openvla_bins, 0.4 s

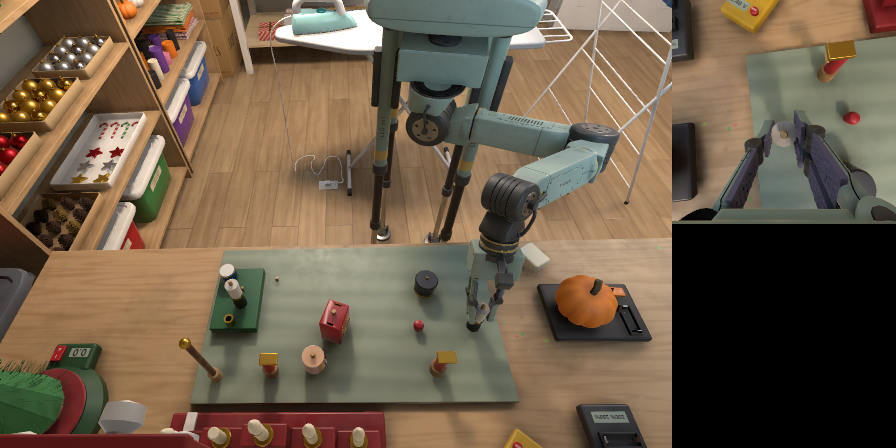R 287 171 747, -1 88 47, -99 -8 13, 24. Camera 1651, -4 -62 -78

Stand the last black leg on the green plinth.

128 126 126 128 128 128 28
